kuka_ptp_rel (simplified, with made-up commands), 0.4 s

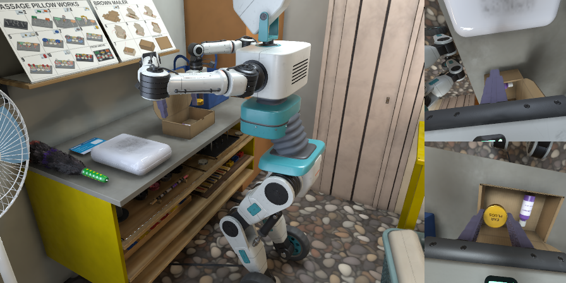R joints 94 24 -90 90 94 -92 62, 481 -86 130, 0 -1 -100, -6 100 -1, 54. L joints 102 64 -96 113 104 -75 -38, 441 218 159, 10 -31 -95, 99 8 8, 0. Torso joints 283. Base. Camera -456 1198 624, 50 -76 -42, -84 -55 -2

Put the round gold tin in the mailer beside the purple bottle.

R: PTP_REL {A1 -0.40, A2 -4.28, A3 0.17, A4 -3.33, A5 -0.36, A6 0.01, A7 0.95}
R: GRIP(48.5)
L: PTP_REL {A1 -0.04, A2 0.04, A3 0.00, A4 -0.05, A5 0.02, A6 0.02, A7 -0.10}
